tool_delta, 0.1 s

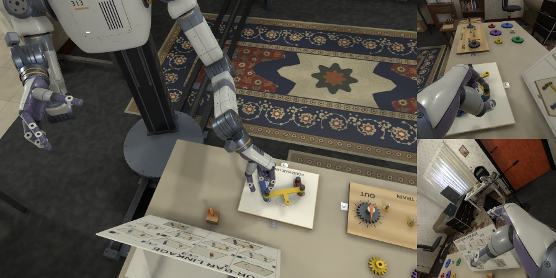R -390 518 437, 86 21 -47, -50 7 -87, 96, tips 15 -12 123, 21 106 124, 4 106 125, -13 107 122, -28 104 102. L 69 873 417, -7 83 -56, -99 0 13, 16, tips 15 -25 124, 15 -69 126, 7 -44 69, -10 -40 62, -22 -40 57. Base. Camera 949, -8 82 57, 99 10 0

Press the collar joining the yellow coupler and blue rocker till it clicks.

R500500500 L493501511500500500499t500500500i500500500m499500505r500500501l500501502
